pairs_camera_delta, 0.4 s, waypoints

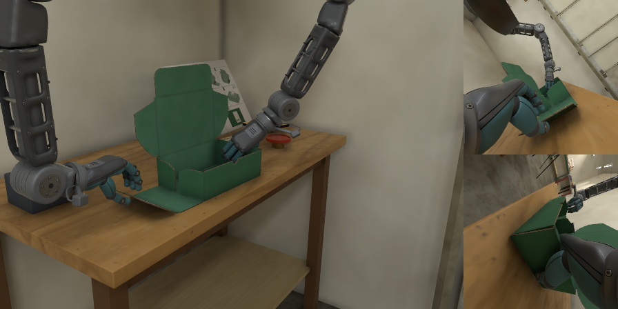R 7 23 1267, -45 64 62, -62 27 -74, 4, tips 13 39 123, 21 58 124, 4 58 124, -13 58 121. L -224 85 944, 33 60 73, -44 78 -44, 22, tips 15 -28 125, 21 -65 125, 4 -65 125, -13 -65 121. Base. Camera 419, 1 -95 -30

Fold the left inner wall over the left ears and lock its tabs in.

R: position x=-1 y=+1 z=+3 rotation rx=+0.7 ry=-0.5 rz=+0.9 grip=-4 thumb thumb_x=+2 thumb_y=+22 thumb_z=-10 index index_x=+0 index_y=-11 index_z=-4 middle middle_x=+0 middle_y=-6 middle_z=-2 ring ring_x=+0 ring_y=-3 ring_z=-1 | L: position x=+10 y=+11 z=+23 rotation rx=-0.2 ry=-0.3 rz=+0.9 grip=-14 thumb thumb_x=+0 thumb_y=-8 thumb_z=+0 index index_x=+0 index_y=+6 index_z=+0 middle middle_x=+0 middle_y=+8 middle_z=+0 ring ring_x=+0 ring_y=+8 ring_z=+0 | base forward=+0 left=+0 turn_left=+0.0
